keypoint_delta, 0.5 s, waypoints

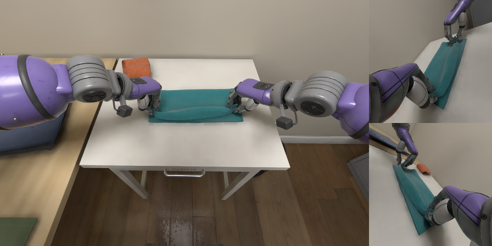R 162 409 331, -15 97 17, -64 -22 74, 0, tips 19 44 123, 19 62 126, 4 56 124, -13 54 122. L -94 405 327, 5 100 6, -63 7 -77, 0, tips 17 -32 123, 21 -46 124, 4 -43 124, -13 -47 122. Base. Head 0 56. Camera 1216, 0 83 56, 100 0 0

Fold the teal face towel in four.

R500500499500500500500500500t501529484i500478491m501491496r500501500 L500501499478502474521497526t492525501i499489504m500486501r501486499 B500500500 E499500
